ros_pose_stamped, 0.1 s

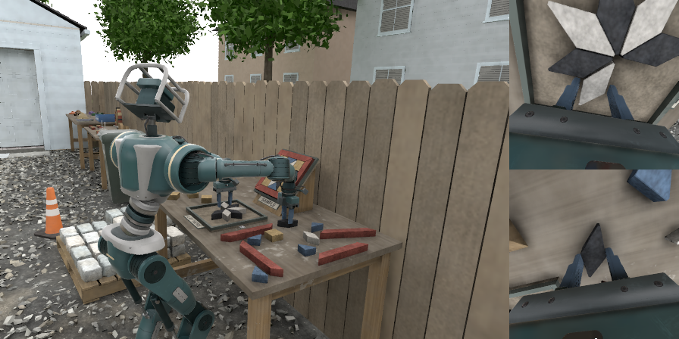R 540 -300 35, 0 -1 -100, -30 -95 1, 40. L 453 37 44, 0 0 -100, -96 26 0, 50. Base. Camera -683 -1189 623, 72 65 -23, 68 -74 3
right_pose: {position: {x: 0.5403, y: -0.3001, z: 0.0353}, orientation: {x: 0.988, y: -0.153, z: -0.001, w: 0.005}}
right_gripper: {position: 0.0401}
left_pose: {position: {x: 0.4526, y: 0.0374, z: 0.0439}, orientation: {x: -0.607, y: 0.795, z: -0.001, w: 0.000}}
left_gripper: {position: 0.0500}
base: {forward: 0.0000, left: 0.0000, turn_left: 0.000}

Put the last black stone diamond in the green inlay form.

right_pose: {position: {x: 0.5403, y: -0.3001, z: 0.0423}, orientation: {x: 0.988, y: -0.153, z: -0.001, w: 0.005}}
right_gripper: {position: 0.0340}
left_pose: {position: {x: 0.4527, y: 0.0384, z: 0.0499}, orientation: {x: -0.607, y: 0.795, z: 0.000, w: 0.000}}
